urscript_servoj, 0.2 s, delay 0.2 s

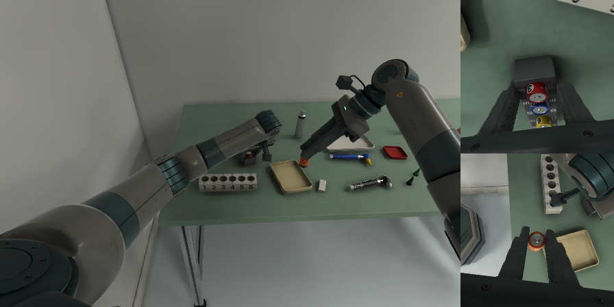R joints 75 -7 -44 50 -102 99 -63, 690 163 218, -22 52 -83, 92 39 0, 25. L joints 55 29 -47 70 23 -94 78, 791 405 19, 29 41 -87, -82 57 0, 50. Torso joints 758. Camera 130 49 635, 65 43 -63, 55 -84 0
servoj([1.3126, -0.1178, -0.7764, 0.8760, -1.7816, 1.7242, -1.0927]) # right
rq_move(206) # right
servoj([0.9612, 0.5037, -0.8183, 1.2300, 0.4064, -1.6428, 1.3666]) # left
rq_move(156) # left
set_torso([0.758])

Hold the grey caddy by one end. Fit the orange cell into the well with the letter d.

servoj([1.3141, -0.1173, -0.7755, 0.8779, -1.7805, 1.7256, -1.0905]) # right
rq_move(254) # right
servoj([0.9849, 0.5107, -0.8077, 1.2621, 0.4181, -1.6922, 1.3587]) # left
rq_move(176) # left
